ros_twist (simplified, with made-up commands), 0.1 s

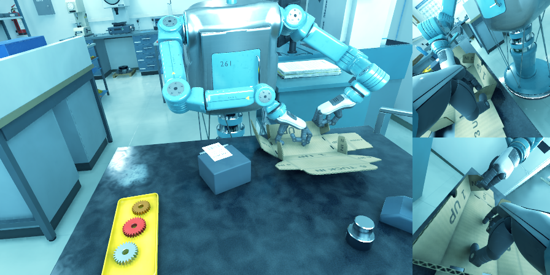R 419 130 6, 1 2 -100, 36 93 2, 37, tips 14 11 112, 15 83 115, 6 43 75. L 380 265 36, -17 1 -98, 8 100 -1, 0, tips 19 -37 106, 19 -51 108, 7 -46 63. Base. Camera 1129 -250 477, -87 9 -48, 15 99 -8

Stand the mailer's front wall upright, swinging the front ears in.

right_twist: {linear: {x: 0.000, y: 0.000, z: 0.000}, angular: {x: 0.00, y: 0.00, z: 0.00}}
right_gripper: {position: 0.036}
right_thumb: {thumb_x: 0.000, thumb_y: 0.000, thumb_z: 0.000}
right_index: {index_x: 0.000, index_y: 0.000, index_z: 0.000}
right_middle: {middle_x: 0.000, middle_y: 0.000, middle_z: 0.000}
left_twist: {linear: {x: 0.024, y: -0.001, z: -0.005}, angular: {x: 0.05, y: 0.71, z: 0.00}}
left_gripper: {position: 0.001}
left_thumb: {thumb_x: 0.000, thumb_y: 0.000, thumb_z: 0.000}
left_index: {index_x: 0.000, index_y: 0.000, index_z: 0.000}
left_middle: {middle_x: 0.000, middle_y: 0.000, middle_z: 0.000}
cmd_vel: {linear: {x: 0.000, y: 0.000}, angular: {z: 0.00}}
